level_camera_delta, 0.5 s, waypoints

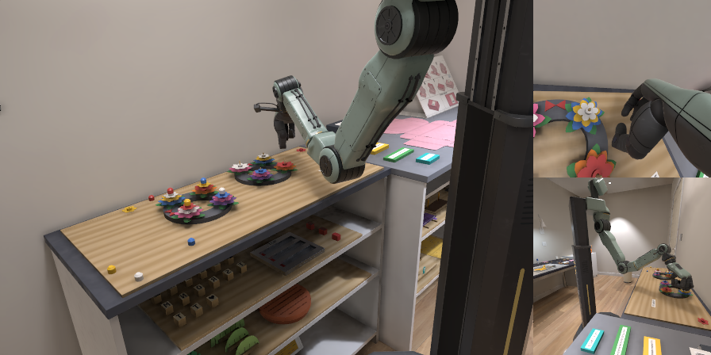R 31 436 1395, 1 100 -1, 0 1 100, 7, tips 22 38 129, 24 76 131, 8 52 89, -13 48 80. Base. Camera 514, -2 37 93, 100 6 0

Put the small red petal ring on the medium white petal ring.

R576519658501485500501t500500500i500500500m499500499r500500500 B500500500
